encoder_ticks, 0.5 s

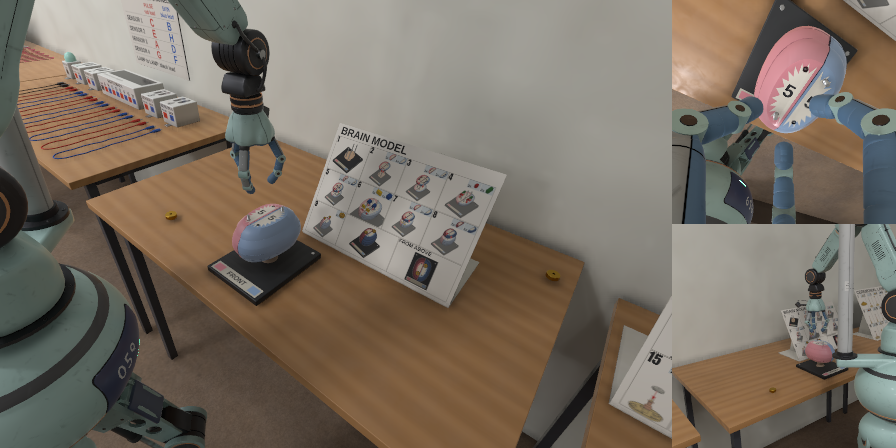R joints -46 20 116 -7 40 98, 293 308 215, 1 -1 -100, 69 -73 2, 46, tips 0 -28 146, 28 16 146, -28 16 147. Torso joints 311. Base. Camera 346 -396 598, 14 80 -58, 99 -15 4
1522,2279,3372,1969,2504,3165,46,0,-28,146,28,16,146,-28,16,147,311,0,0,2048

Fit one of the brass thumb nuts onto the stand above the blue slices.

1522,2280,3372,1970,2503,3164,32,0,-26,146,25,14,146,-24,15,146,311,112,8,2048
